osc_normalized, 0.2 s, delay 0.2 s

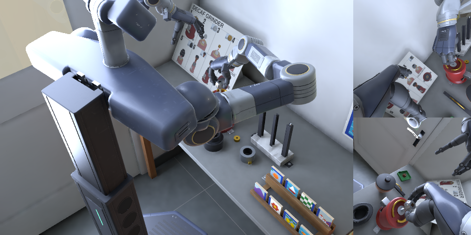R 478 2 984, -1 0 -100, 0 100 0, 27, tips 15 25 124, 24 67 126, 6 67 125, -10 42 56, -22 41 51. L 516 189 1094, 0 0 -100, -83 56 0, 96, tips 15 12 123, 21 -106 124, 4 -106 125, -13 -107 122, -28 -104 102. Base. Camera -432 -672 1981, 48 50 -72, 65 -75 -8

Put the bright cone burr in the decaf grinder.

[0.000, 0.000, 0.000, 0.000, 0.000, 0.000, 0.75, -0.006, 0.006, -0.005, 0.000, 0.000, 0.000, 0.000, 0.000, 0.000, 0.003, 0.007, -0.005, 0.000, 0.000, 0.000, 0.000, 0.000, 0.000, 0.000, 0.000, 0.000, -1.00, 0.000, 0.000, 0.000, 0.000, 0.000, 0.000, 0.000, 0.000, 0.000, 0.000, 0.000, 0.000, 0.000, 0.000, 0.000, 0.000, 0.000, 0.000]
